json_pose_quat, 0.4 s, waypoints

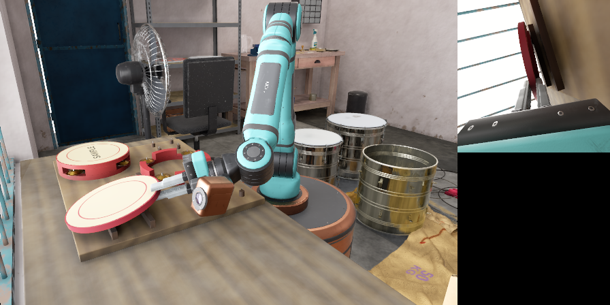R 737 406 86, 90 -35 -24, -22 9 -97, 12. Camera 931 1053 424, -47 -81 -35, -87 50 0
{"arm": {"position": [0.737, 0.406, 0.086], "rotation": [0.347, -0.443, 0.652, -0.508], "gripper": 0.012}}

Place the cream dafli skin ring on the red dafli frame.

{"arm": {"position": [0.734, 0.402, 0.111], "rotation": [0.346, -0.446, 0.650, -0.508], "gripper": 0.007}}
